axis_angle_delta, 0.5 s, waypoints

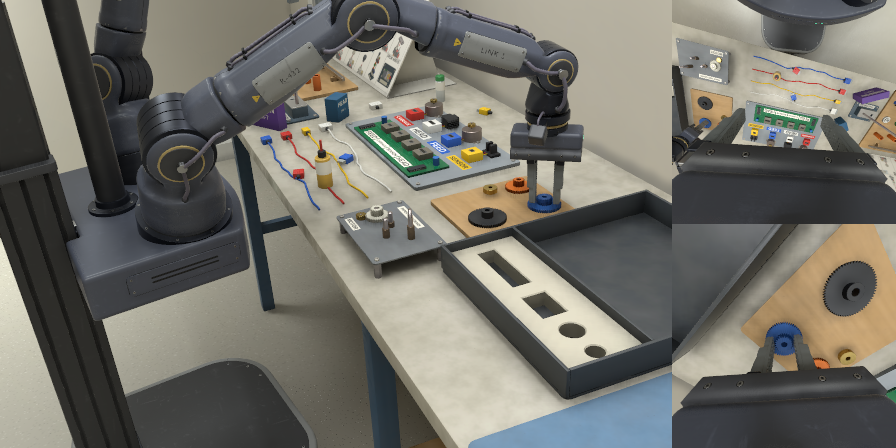R 609 -408 30, 0 0 -100, -69 72 0, 28. L 375 -48 347, 0 0 -100, 0 100 0, 110. Camera -180 -1271 616, 37 80 -47, 88 -46 -10

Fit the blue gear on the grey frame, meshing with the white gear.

right position: -0.2 0.1 1.8; rotation: -0.78 -0.61 0.13 0.1; gripper: 0.0
left position: 0.0 0.0 0.0; rotation: -0.72 -0.69 0.02 0.1
